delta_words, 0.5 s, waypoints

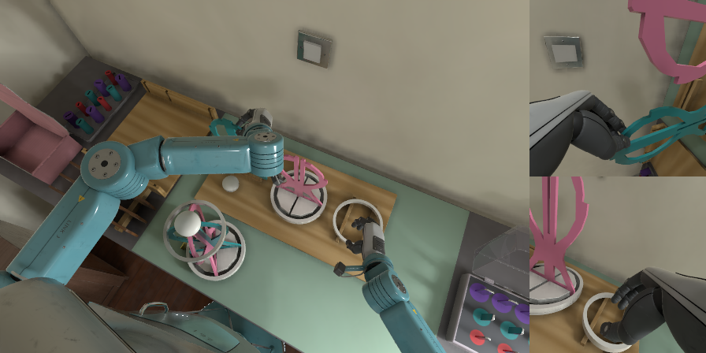R 188 819 197, -25 92 31, 47 -16 87, 35, tips 15 22 124, 21 71 125, 4 72 126. L -100 632 425, -65 68 33, -45 0 -89, 0, tips 16 -37 123, 21 -51 125, 4 -51 124. Base. Camera 936, -6 91 42, 100 7 0

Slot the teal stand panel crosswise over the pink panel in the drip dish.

R right 10 down 43 near 17 tipnear 2 tipright 10t500500500i500501500m500500500 L left 7 up 93 near 6 cw 12 open 1t504466483i497525486m501510494 B500500500
